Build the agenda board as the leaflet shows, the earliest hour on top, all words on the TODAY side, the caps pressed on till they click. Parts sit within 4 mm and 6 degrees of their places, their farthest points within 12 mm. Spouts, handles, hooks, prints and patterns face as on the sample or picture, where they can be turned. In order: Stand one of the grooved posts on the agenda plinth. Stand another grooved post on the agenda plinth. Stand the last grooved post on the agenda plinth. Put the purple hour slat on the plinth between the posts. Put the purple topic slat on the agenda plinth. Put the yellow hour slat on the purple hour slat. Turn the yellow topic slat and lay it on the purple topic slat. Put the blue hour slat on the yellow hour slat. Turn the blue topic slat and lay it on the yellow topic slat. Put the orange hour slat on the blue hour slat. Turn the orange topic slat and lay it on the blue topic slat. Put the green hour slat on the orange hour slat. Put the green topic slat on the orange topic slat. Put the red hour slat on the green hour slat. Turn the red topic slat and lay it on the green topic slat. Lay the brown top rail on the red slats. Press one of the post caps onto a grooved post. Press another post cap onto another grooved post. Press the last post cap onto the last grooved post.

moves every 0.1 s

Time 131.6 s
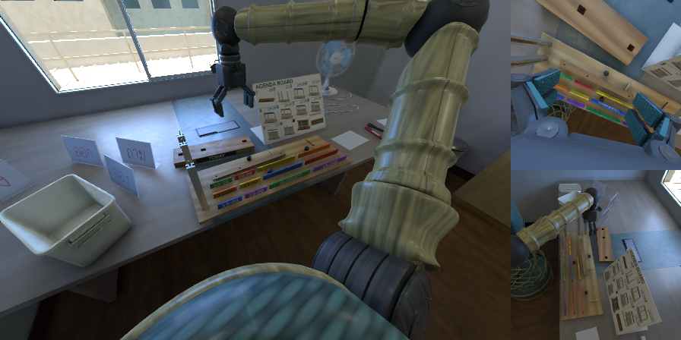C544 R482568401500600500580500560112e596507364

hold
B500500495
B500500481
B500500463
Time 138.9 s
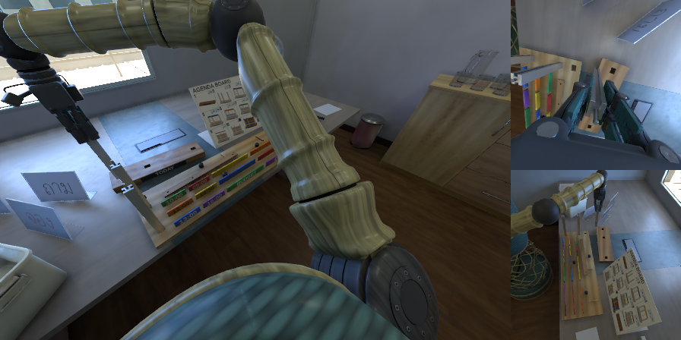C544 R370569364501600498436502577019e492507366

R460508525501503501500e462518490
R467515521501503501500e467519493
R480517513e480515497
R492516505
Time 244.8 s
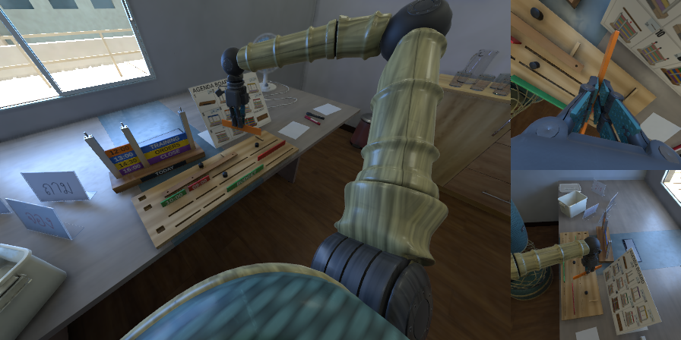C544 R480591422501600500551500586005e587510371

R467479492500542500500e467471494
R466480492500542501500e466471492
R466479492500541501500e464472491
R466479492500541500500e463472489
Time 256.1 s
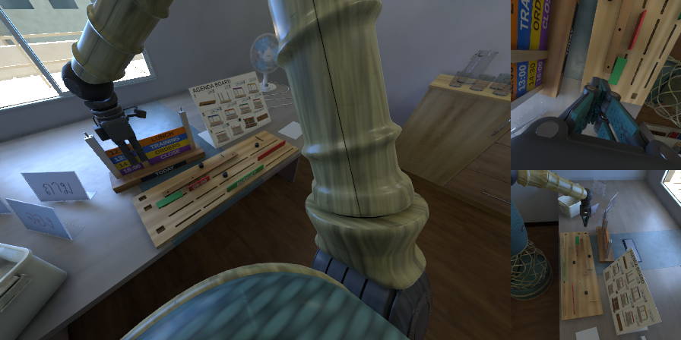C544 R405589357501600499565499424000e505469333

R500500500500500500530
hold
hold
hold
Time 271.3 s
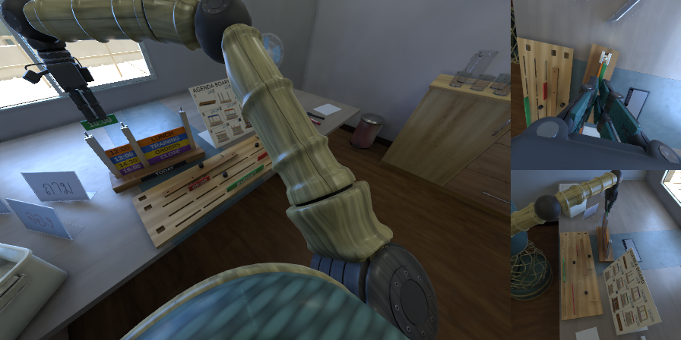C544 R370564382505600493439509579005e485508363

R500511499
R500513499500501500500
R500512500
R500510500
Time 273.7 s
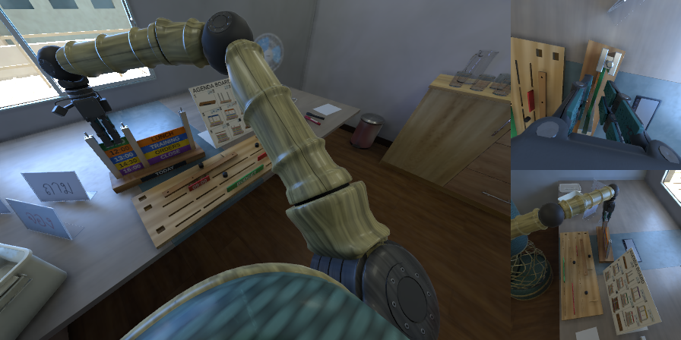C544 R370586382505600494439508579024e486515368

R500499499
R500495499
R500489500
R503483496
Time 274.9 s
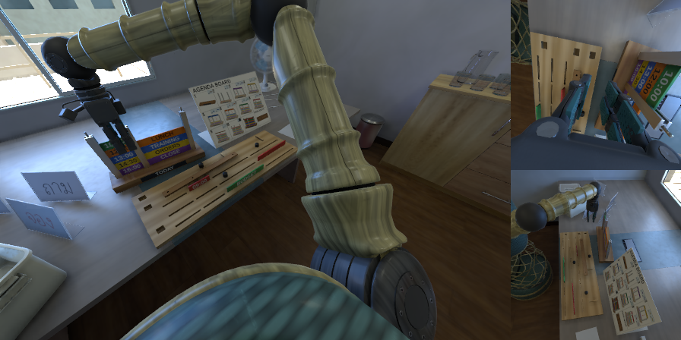C544 R399580363504600495438506578028e512501370

R549518503500499500500e546502513
R549517505500498500500e546504511
R549517505e546505509
R549518505500499500500e546506508
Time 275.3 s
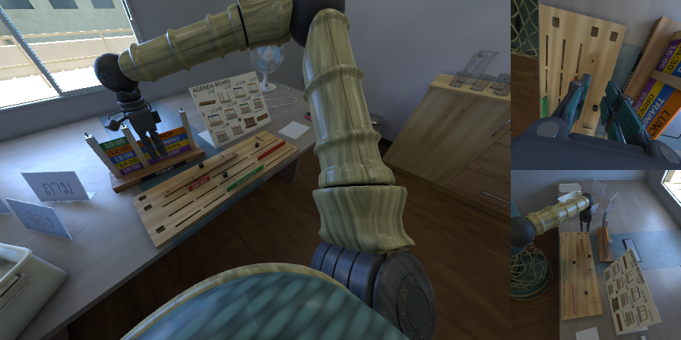C544 R420588365503600496436505577028e533502375

R549518504501499500500e546508507
R549517504500498500500
R548517505500498500500
R548517505e547512502
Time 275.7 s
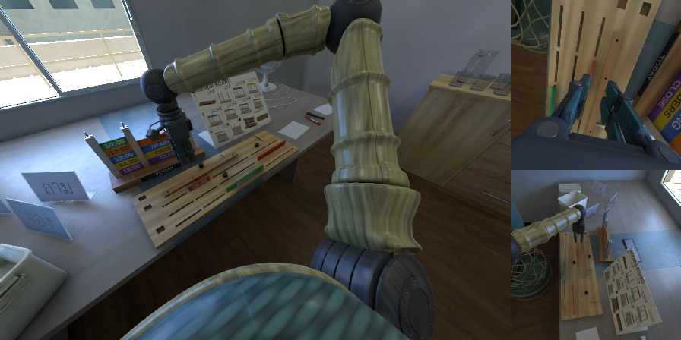C544 R442596367502600497434503575028e554506377

R548517504501499500500e548515502
R549518504e549517500
R549518504501498500500e549518498
R549518504e550521496
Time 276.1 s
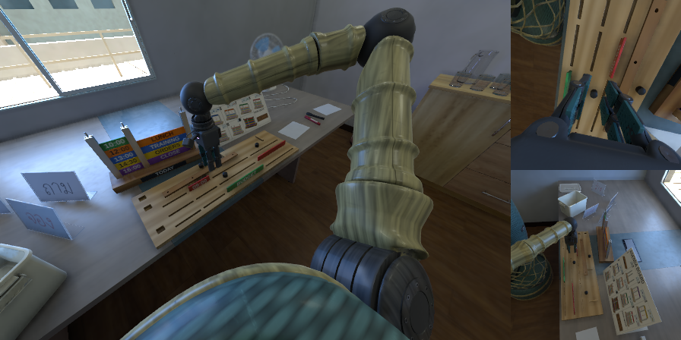C544 R463604369501600498433502574028e576514377

R548517505e550525495
R547518505501499500500
R546520504501498500500
R539524503
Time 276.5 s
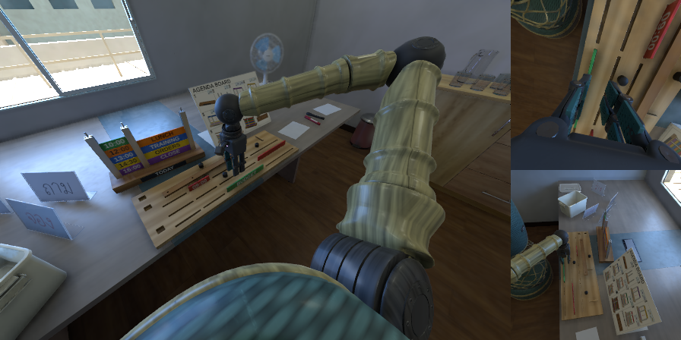C544 R484613371500600499431500573028e599526374

R527530502
R515530502e512519501
R506523500
R501513499
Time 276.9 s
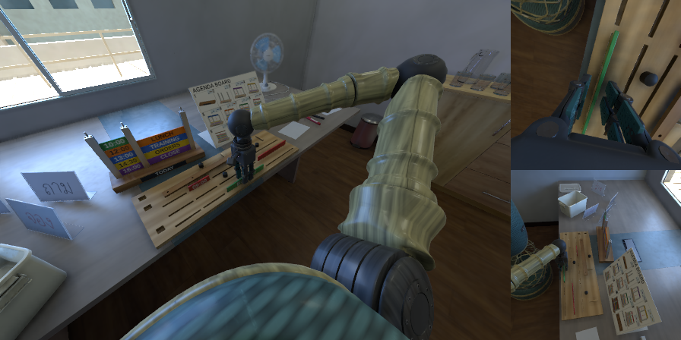C544 R490624372500600499431501573028e606534373

hold
R499500500
hold
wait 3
R499500499
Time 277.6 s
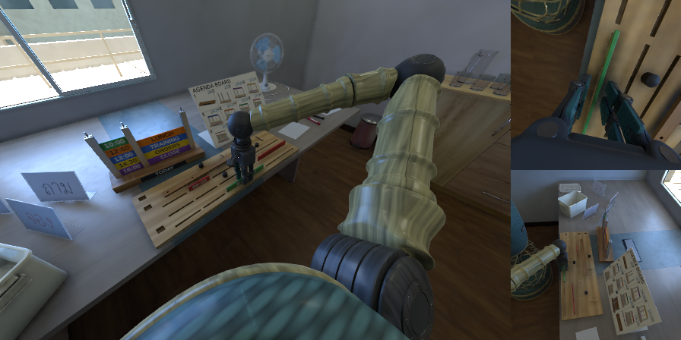C544 R490625372500600499431501573028e605534374

hold
R499499500
hold
hold
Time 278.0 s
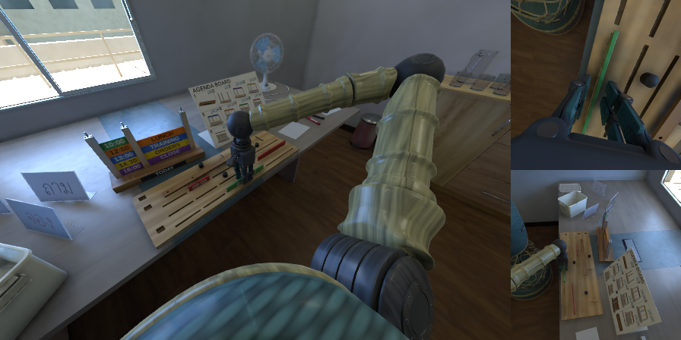C544 R489625372500600499431501573028e605534374

R500500499500499500472
hold
hold
hold
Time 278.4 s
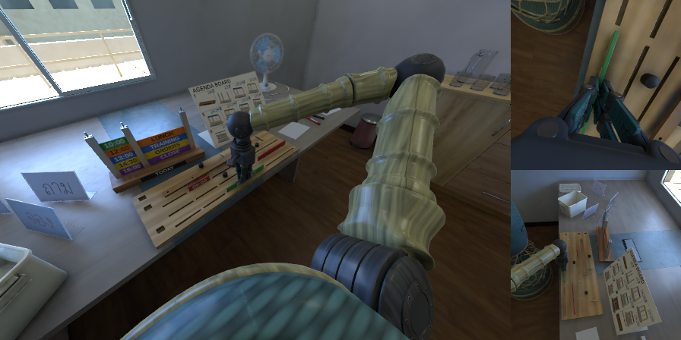C544 R490625372500600499431501572005e605534374

R499499500
R499493500
R500485500
R498473500500501500500
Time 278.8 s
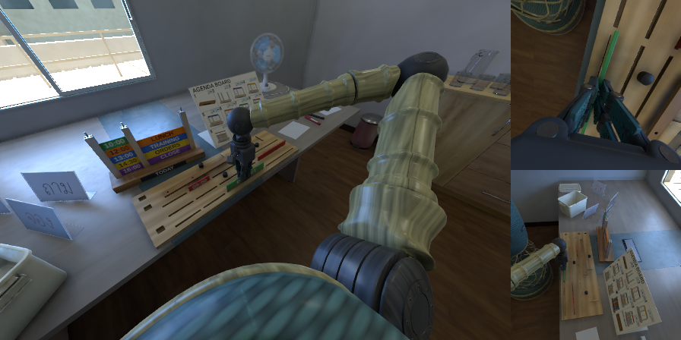C544 R490622372500600499431501572005e606533373

R494463501e500487495
R482461505e487481500
R471464509500501499500e472473504
R462468512e463472507
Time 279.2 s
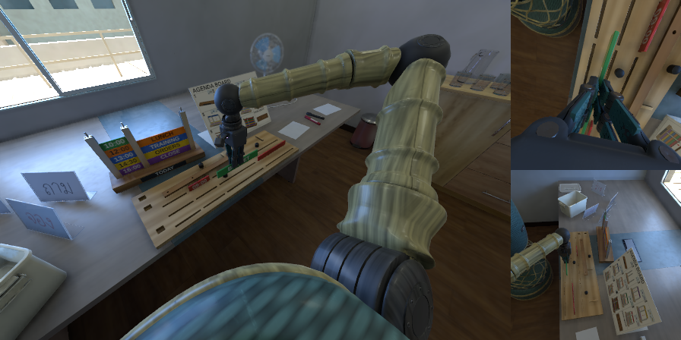C544 R480604375501600499432502573005e600525373

R459470513501502500500e460473506
R459473514
R459474514500501501500
R458473514500502501500
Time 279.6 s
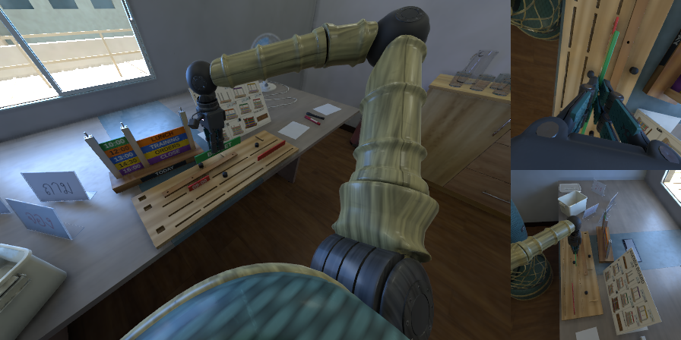C544 R462592381501600499434502575005e582513375

R458473514e461483503
R458473513501501501500e461485502
R459473513501501500500e461486500
R459472513501502500500e460487499
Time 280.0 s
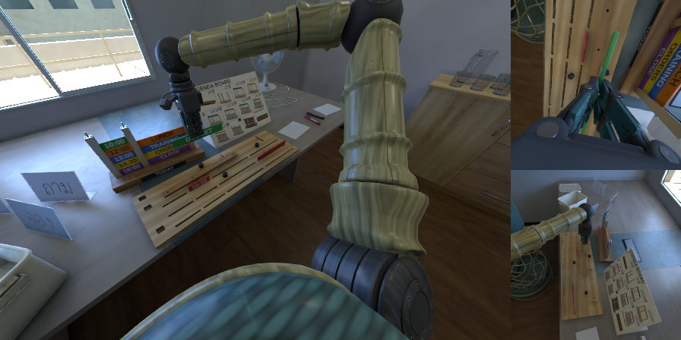C544 R444580387501600499436501576005e564506376

R458473513
R459473514500501501500
R459474514500501501500
R458475516501502501500e458494497
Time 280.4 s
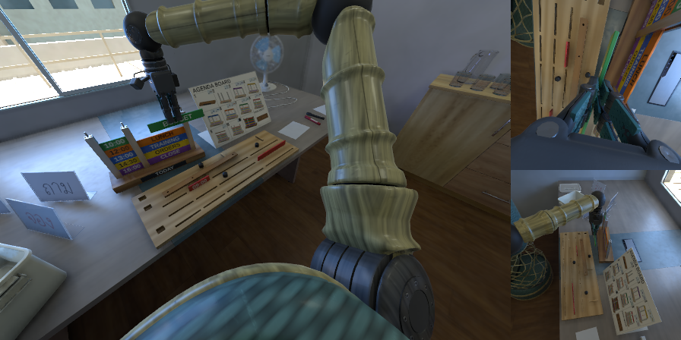C544 R428570393501600499437502578005e546501374

R458478518e457498498
R462487522501501500500e459502499
R468495524e464505500
R478501520
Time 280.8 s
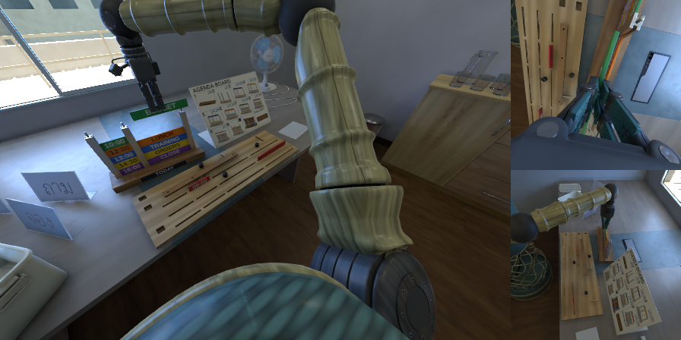C544 R410564403501600499438501579005e527502374

R488503514
R496502507
hold
hold
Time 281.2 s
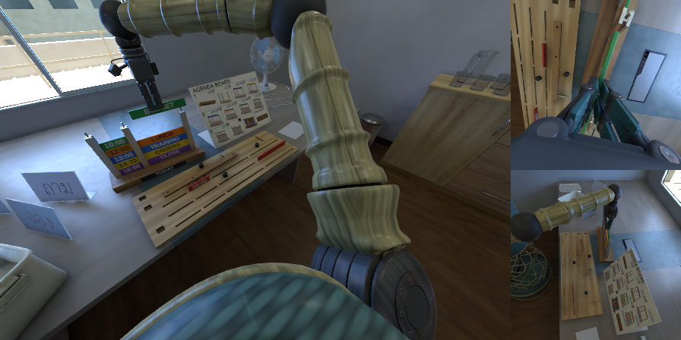C544 R408565406500600500438500579005e523503374

hold
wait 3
R501500500
hold
hold
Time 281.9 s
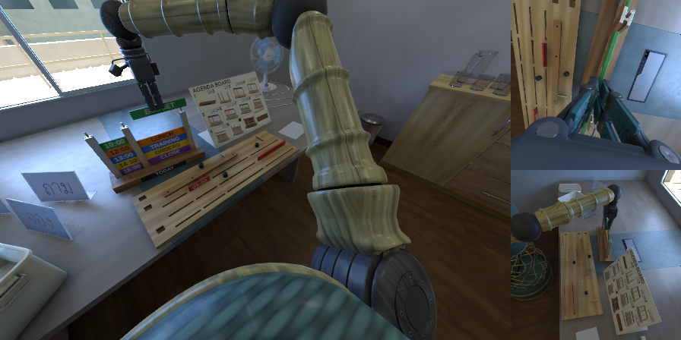C544 R408565406500600500438500579005e524503374

hold
R493498498
R486498497
R480501496
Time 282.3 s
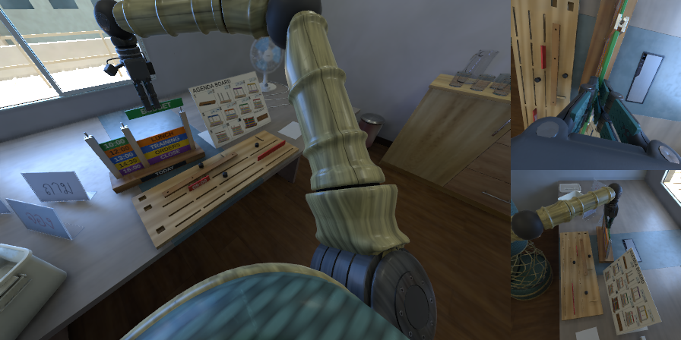C544 R404564405501600500438501579005e521503373

R480505497
R488510498500500500500
R496514499e497508505
R500514500
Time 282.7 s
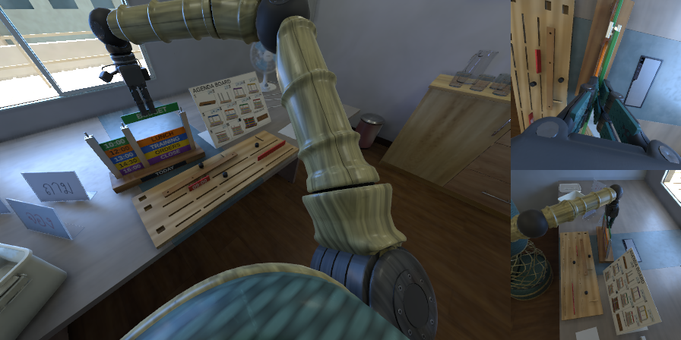C544 R400569405501600500438501579005e515505374

R501514500
R500518499
R499523499500501500500
R500527500
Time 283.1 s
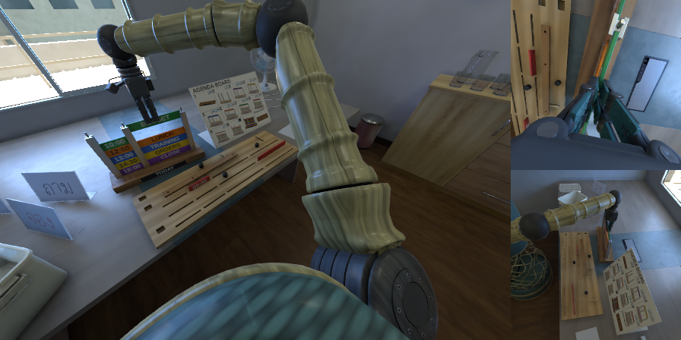C544 R400577405501600500439501579005e515508375

R500527500e500512507
R500520499
R500513499
R500505499
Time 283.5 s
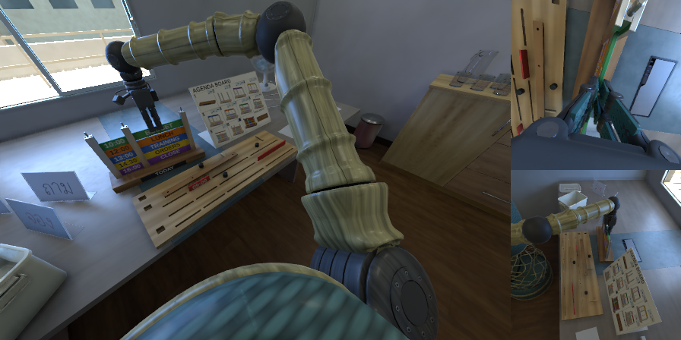C544 R400586404501600500439501579005e515511377

hold
hold
R500500500499500500518
hold
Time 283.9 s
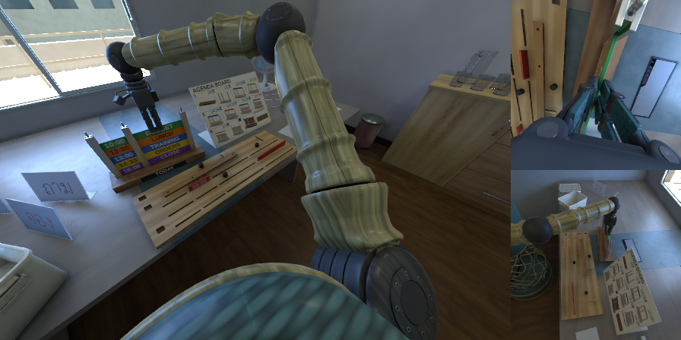C544 R400586404501600499439501579009e515511378

hold
hold
R500495499
R500489499
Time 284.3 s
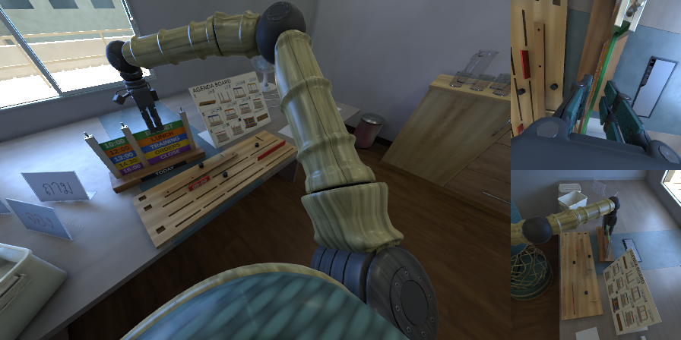C544 R400586404501600499439501579024e515511377

R503483496
R508479489
R516481479
R524488468e529485496
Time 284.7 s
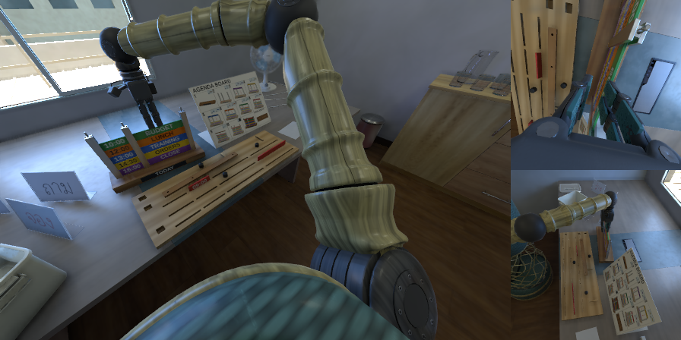C544 R405577398501600499439501579024e520506375

R530498462e534489499
R533508462500499500500e535492499
R533518467500498500504e533497501
R532527472499498499500e529503504
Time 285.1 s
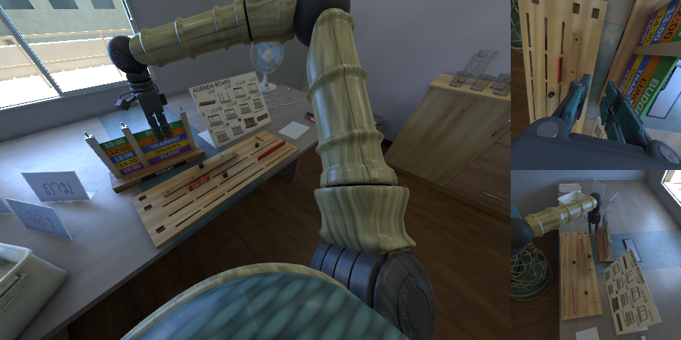C544 R419582382500600500437500578028e535502375

R531534477499497499500e526507506
R530538479500497500500e524510506
R530538480500497500500e522510506
R530537480499497500500e521511506
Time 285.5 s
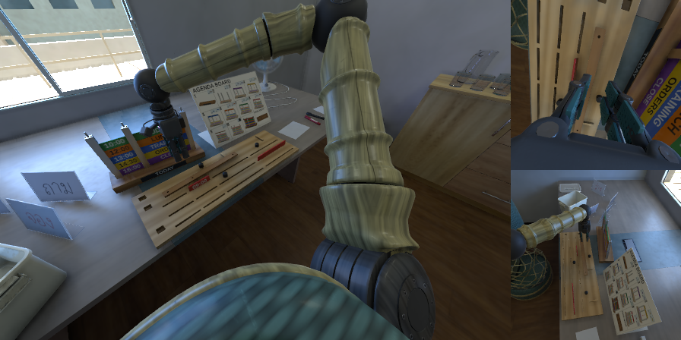C544 R432599373500600500434500575028e546505377

R528538482499497500500e518512506
R526540483500497500500e515513507
R521539486e509513507
R514538490500499499500e501513507
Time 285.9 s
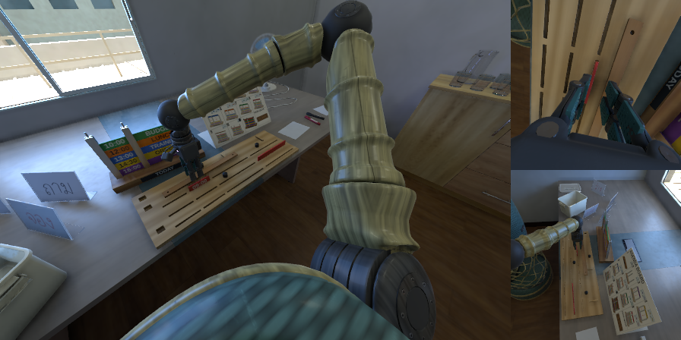C544 R443616366500600500432500573028e553511380

R508532494
R503524498
R500513499
R500505499
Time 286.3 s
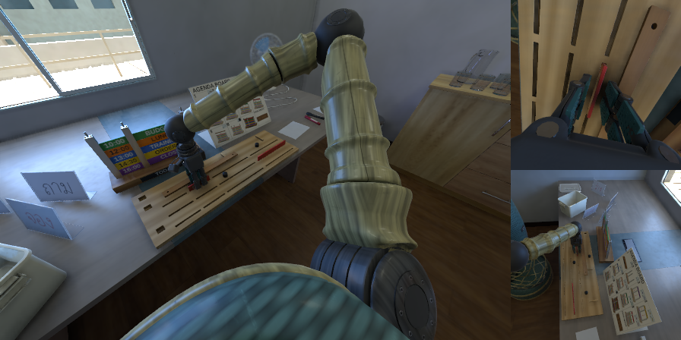C544 R444625365501600500431500573028e551514382

hold
R500499500
hold
hold
R500500500500500500472
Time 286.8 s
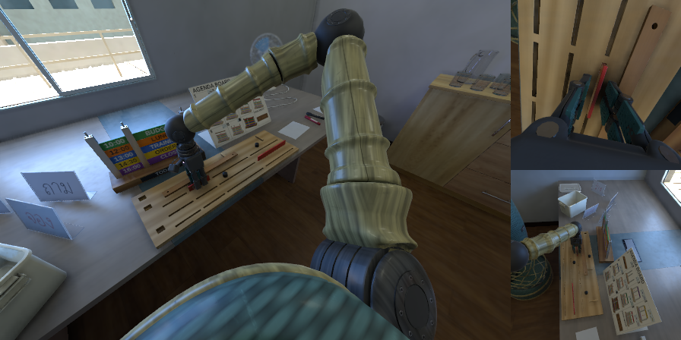C544 R444625365501600500431500573028e551514382

hold
hold
hold
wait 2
R499498500
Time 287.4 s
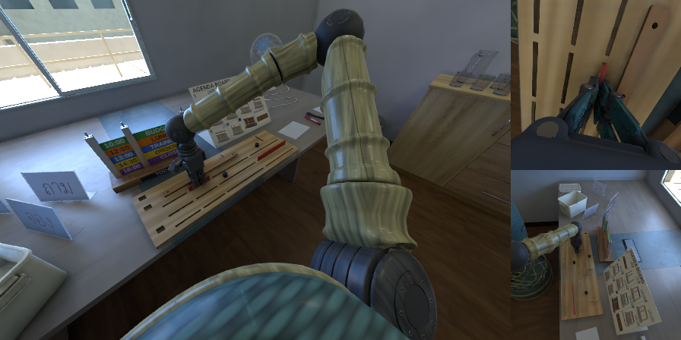C544 R444625365501600500431500573005e551514382

R499492500
R499484499
R497471499e508491495
R493461500e506488493
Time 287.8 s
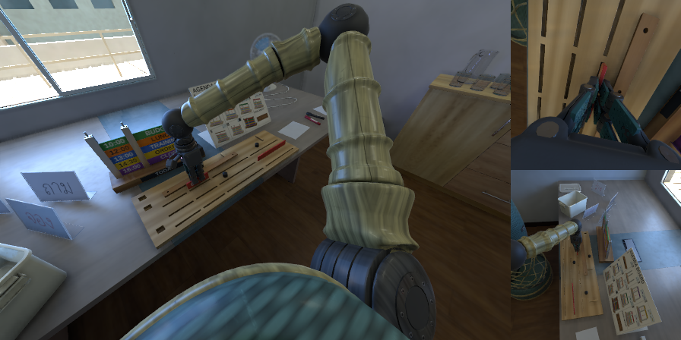C544 R444618365500600500431500573005e553511381

R481458502500501500500e492485492
R468461502500502500500e478484492
R460464502500502499500e468485492
R458467502500502500500e465487492
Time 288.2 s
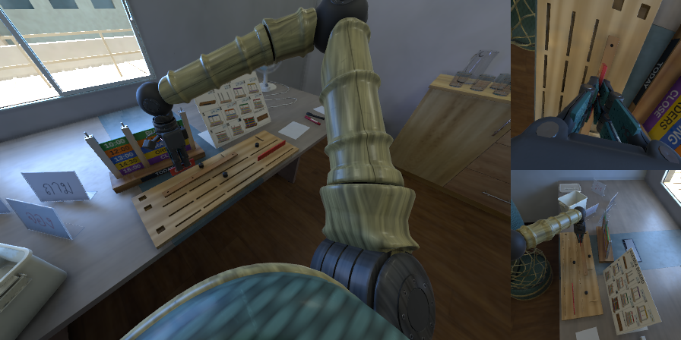C544 R432600366501600500433501574005e545505377

R457468503500502500500e465488492
R457468503500502500500e464490492
R457469502501502500500e465491491
R457468502501502501500
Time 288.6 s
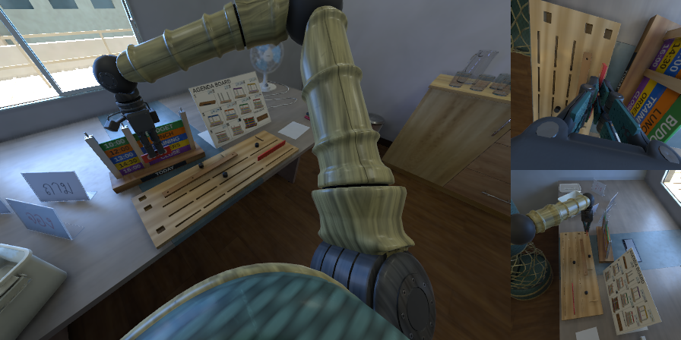C544 R413586368501600500435501576005e529500373

R457468502500502501500
R457468503500502501500
R457469503501502500500
R457469504501502500500e462498486
